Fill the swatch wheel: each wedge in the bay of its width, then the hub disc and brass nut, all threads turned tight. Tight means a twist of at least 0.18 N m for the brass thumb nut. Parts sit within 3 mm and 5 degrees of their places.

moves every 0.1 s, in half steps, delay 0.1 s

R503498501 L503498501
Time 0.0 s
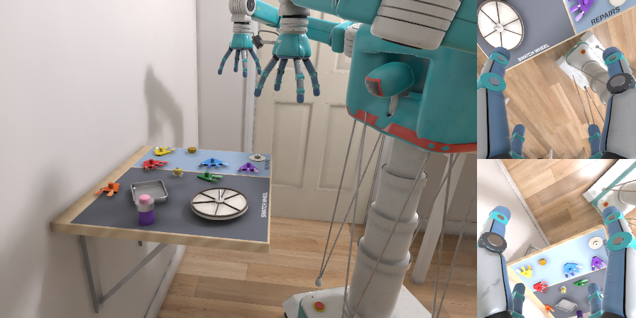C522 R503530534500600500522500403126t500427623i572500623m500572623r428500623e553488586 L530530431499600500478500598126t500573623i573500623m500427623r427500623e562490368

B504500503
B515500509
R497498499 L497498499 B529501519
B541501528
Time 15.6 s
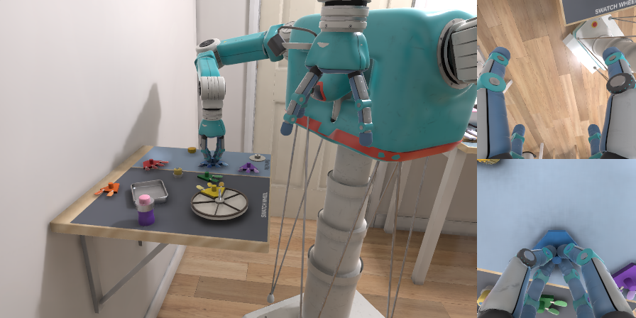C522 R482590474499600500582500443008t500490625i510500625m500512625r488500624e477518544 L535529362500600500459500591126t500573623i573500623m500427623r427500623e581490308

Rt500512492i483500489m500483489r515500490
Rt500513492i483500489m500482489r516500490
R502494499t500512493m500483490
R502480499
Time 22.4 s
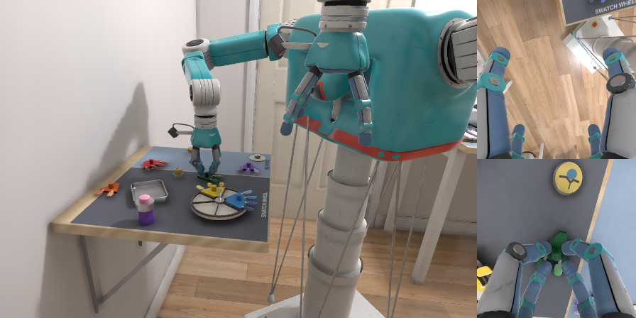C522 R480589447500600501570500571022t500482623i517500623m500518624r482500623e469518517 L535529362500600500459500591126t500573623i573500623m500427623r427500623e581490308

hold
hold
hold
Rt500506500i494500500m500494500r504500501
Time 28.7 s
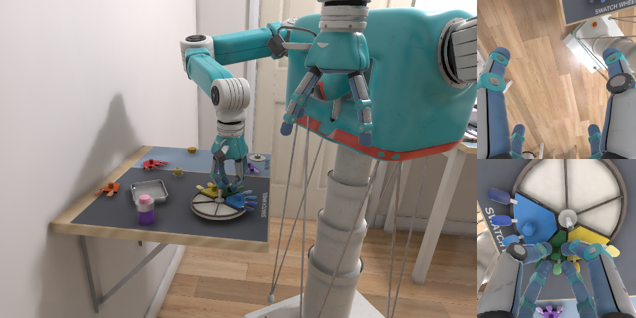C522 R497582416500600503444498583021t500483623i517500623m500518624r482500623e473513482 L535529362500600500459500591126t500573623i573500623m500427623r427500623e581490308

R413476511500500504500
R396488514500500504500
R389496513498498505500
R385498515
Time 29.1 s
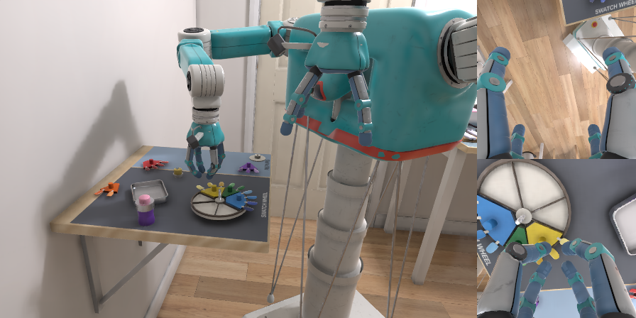C522 R480577419498600502445497583022t500482623i518500623m500518623r482500623e470509488 L535529362500600500459500591126t500573623i573500623m500427623r427500623e581490308

R387498514498498505500
R387498514498498505500
R388498516498498505500
R388498516498500505500
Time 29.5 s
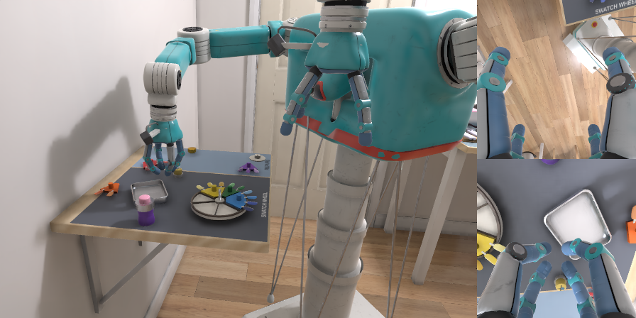C522 R454577422494600501443496582022t500482623i518500623m500518623r482500623e469509492 L535529362500600500459500591126t500573623i573500623m500427623r427500623e581490308

R391500514498500505500
R399500512498498505500
R417502511498498505500
R439508509
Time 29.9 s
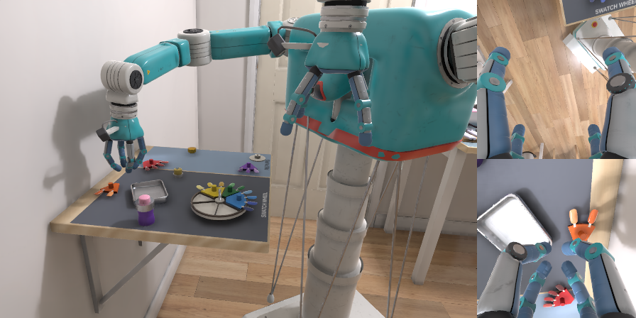C522 R430577426492600500443495582022t500482623i518500623m500518623r482500623e470510488 L535529362500600500459500591126t500573623i573500623m500427623r427500623e581490308

R463510504
hold
R498498501
hold
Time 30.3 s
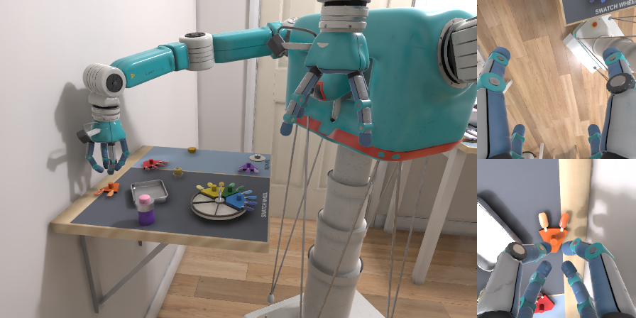C522 R421579427490600500443494582022t500482623i518500623m500518623r482500623e472512482 L535529362500600500459500591126t500573623i573500623m500427623r427500623e581490308

hold
R503510501
R503526501
R502536499499500503500
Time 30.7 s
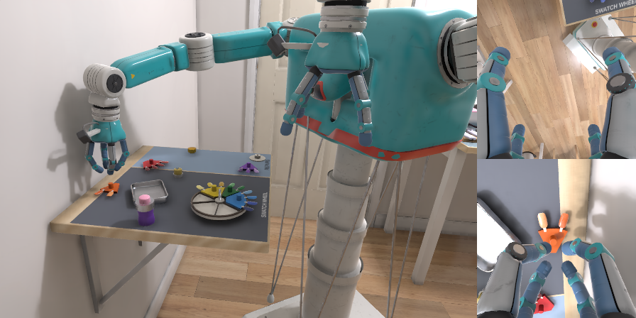C522 R421580427490599500443494582022t500482623i518500623m500518623r482500623e472513482 L535529362500600500459500591126t500573623i573500623m500427623r427500623e581490308

R500536500
R501528502
R501520502
R502508499
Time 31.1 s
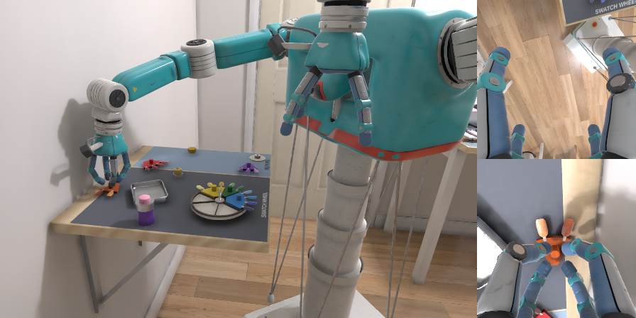C522 R421588427489599500443494582022t500482623i518500623m500518623r482500623e474517480 L535529362500600500459500591126t500573623i573500623m500427623r427500623e581490308

R503502501
hold
hold
Rt500505500i496500500m500495500r505500500
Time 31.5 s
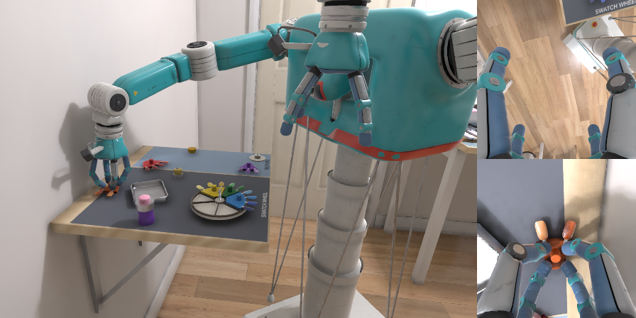C522 R421589427489599500443494582022t500482623i518500623m500518623r482500623e474518480 L535529362500600500459500591126t500573623i573500623m500427623r427500623e581490308

Ri495500500m500494500r506500500
Rt500506500i495500500
Rt500506500i495500500m500494500r506500500
Rt500505500i495500500m500494500r506500500
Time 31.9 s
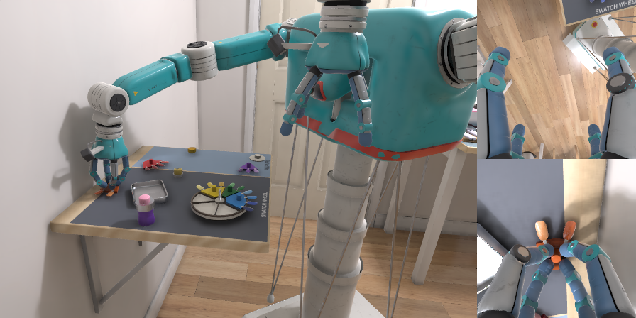C522 R421589427489599500443494582013t500487623i514500623m500513624r487500624e474518480 L535529362500600500459500591126t500573623i573500623m500427623r427500623e581490308

Ri495500500m500496500r506500500
Rt500503498i497500498m500495497r504500497
Rt500508495i491500494m500489493r510500493
Rt500512493i485500491m500483490r516500490
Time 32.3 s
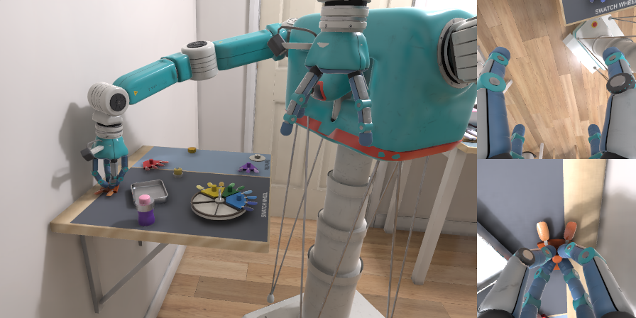C522 R421589427489599500443494582008t500490624i512500624m500512625r489500625e474518480 L535529362500600500459500591126t500573623i573500623m500427623r427500623e581490308

Rt500513493i483500490m500482489r517500490
R502492499t500512493i484500491
R502478499
R502460499500502500500
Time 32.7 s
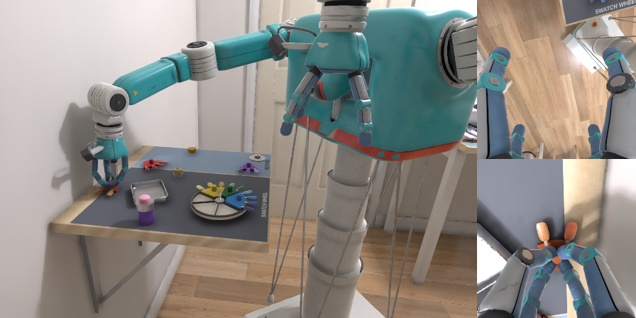C522 R421589427489599500443494582006t500491623i510500623m500511623r490500623e474518480 L535529362500600500459500591126t500573623i573500623m500427623r427500623e581490308

R504444500500512500500
R515438499500526500500
R544446489499546498500
R572458481499560498500
